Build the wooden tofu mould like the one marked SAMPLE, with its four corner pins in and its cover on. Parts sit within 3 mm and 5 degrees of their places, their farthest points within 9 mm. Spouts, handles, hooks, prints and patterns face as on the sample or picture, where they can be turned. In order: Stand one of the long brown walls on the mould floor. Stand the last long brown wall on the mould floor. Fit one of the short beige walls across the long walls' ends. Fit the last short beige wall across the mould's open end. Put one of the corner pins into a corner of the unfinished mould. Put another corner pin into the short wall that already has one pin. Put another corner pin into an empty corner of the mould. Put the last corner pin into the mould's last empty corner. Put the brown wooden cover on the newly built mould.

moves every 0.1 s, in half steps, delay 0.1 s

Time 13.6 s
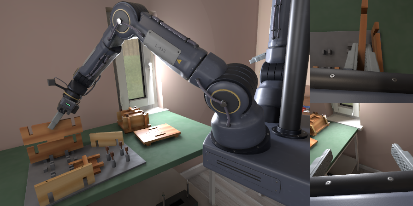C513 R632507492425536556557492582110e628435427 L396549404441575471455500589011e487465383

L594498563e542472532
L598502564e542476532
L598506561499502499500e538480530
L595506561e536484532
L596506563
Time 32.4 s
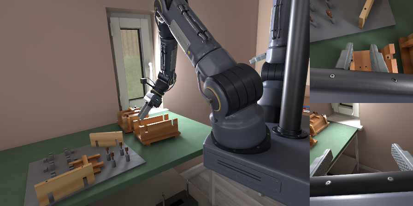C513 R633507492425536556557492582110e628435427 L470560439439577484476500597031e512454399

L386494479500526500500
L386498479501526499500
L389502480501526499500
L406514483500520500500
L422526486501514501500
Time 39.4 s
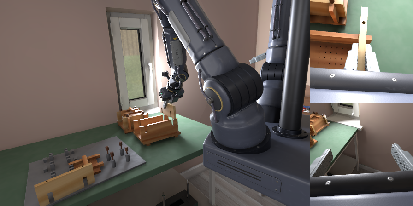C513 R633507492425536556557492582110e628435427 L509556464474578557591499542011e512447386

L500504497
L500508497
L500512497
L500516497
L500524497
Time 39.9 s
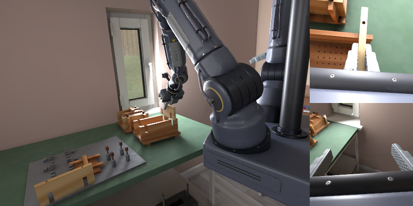C513 R633507492425536556557492582110e628435427 L509559464474578557591499542011e511449388

L500530497
L500532497
L499530499
L499528499e488520522
L500526497
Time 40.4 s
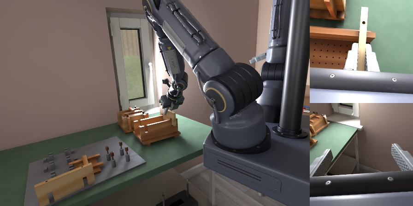C513 R633507492425536556557492582110e628435427 L509566464474578557591499542011e506454394

L500516497
hold
hold
L501508496496500499500
L501504496
hold
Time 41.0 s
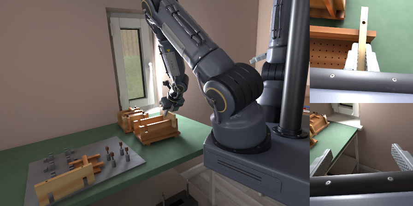C513 R633507492425536556557492582110e628435427 L509567464473577557591500542011e506454395

hold
L503508497494498503500
L503514494493498504500
L500516494497500497500
L499516493500500489500
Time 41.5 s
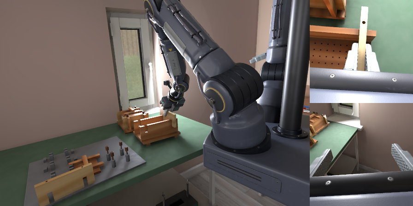C513 R633507492425536556557492582110e628435427 L509567464472578556590502543011e507454395

L500516494499500496500
L503512497494500506500
L500512497496500501500
L497510497502500490500
L499510499500500492500
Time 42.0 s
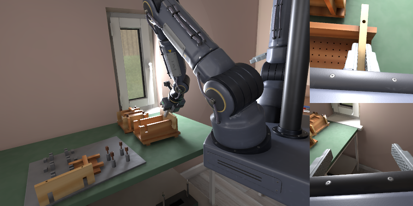C513 R633507492425536556557492582110e628435427 L509568464473578557590500543011e505455395

L500510500496500501500
hold
hold
hold
L499510499487500496500
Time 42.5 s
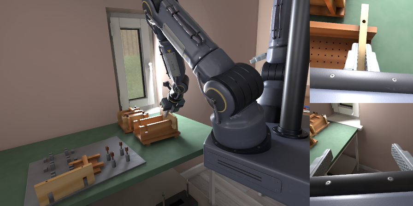C513 R633507492425536556557492582110e628435427 L509568464473578556590500543011e506455395

L499508499480500491500
L499504501485500493500
hold
L500506500494500503500
L501510499496500504500
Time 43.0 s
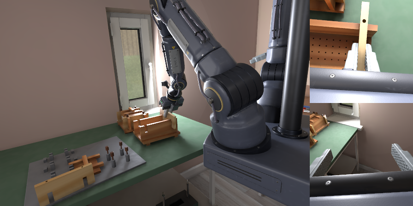C513 R633507492425536556557492582110e628435427 L509569464476584549590500543011e512452397

L500512497497500497500
L499514496502500490500
L500516497499500496500
L501516499494500506500
L501516499497500500500
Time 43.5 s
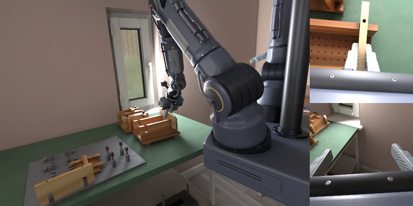C513 R633507492425536556557492582110e628435427 L509569464476584549590500543011e513452398

L497516497503500492500
L499516499502500493500
L500514497496500501500
hold
hold
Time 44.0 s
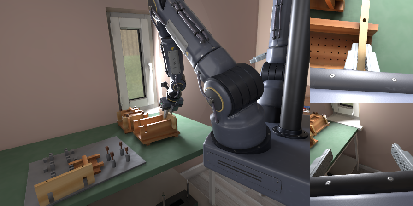C513 R633507492425536556557492582110e628435427 L509570464477584549590500543011e512453397

Le503504511
hold
hold
L499512496492500497500
L497510497486500494500
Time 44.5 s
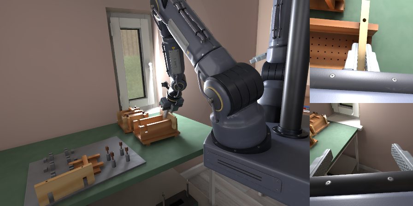C513 R633507492425536556557492582110e628434427 L509570464477584549590500543011e513452398

L499506499483500491500e541492516
L499504501487500493500
Le510500507
L501506499496500501500
L503512497494500506500e501508513
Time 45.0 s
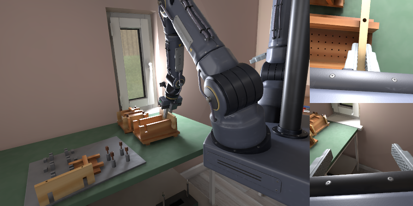C513 R633507492425536556557492582110e628434427 L509570464480589541590500543011e520451400

L500514497497500500500e489510508
L499516496502500490500e480510500
L499516496502500493500
L501518499494500506500
L501516499496500504500
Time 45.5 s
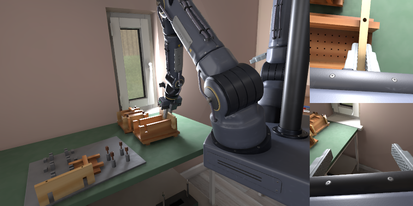C513 R633507492425536556557492582110e628435427 L509571464481589541590499544011e518452400

L500516497502502493500
hold
L500514497499500499500
L501512499497500503500
hold
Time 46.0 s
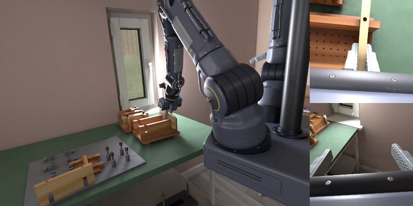C513 R633507492425536556557492582110e628435427 L509572464481589541590499543011e518452401

hold
L497508500492500497500
L497508500485500493500
L500504500480500491500
hold
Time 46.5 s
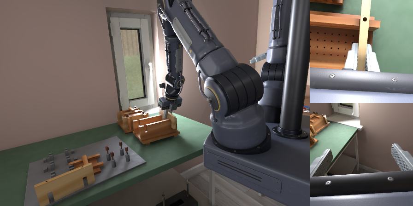C513 R633507492425536556557492582110e628435427 L509572464483592536590500544011e513454399

hold
L503508497494500503500
L501512496
L501516496499500496500
L499516496502500490500
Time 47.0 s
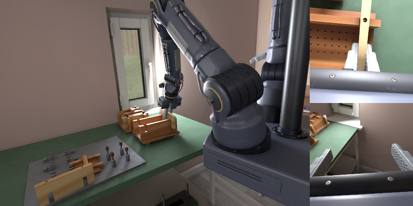C513 R633507492425536556557492582110e628435427 L509572464483593532590502544011e511455399

L500518497497500497500
L500518497494500506500e519506526
L500518497499502499500
L500518497503502492500
L500516497501500496500
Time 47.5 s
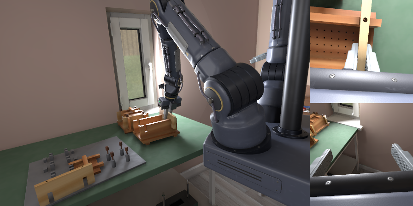C513 R633507492425536556557492582110e628435427 L509573464485594532590499544011e510455400

L500514497497500503500
L500514497
hold
hold
L499510499489500494500
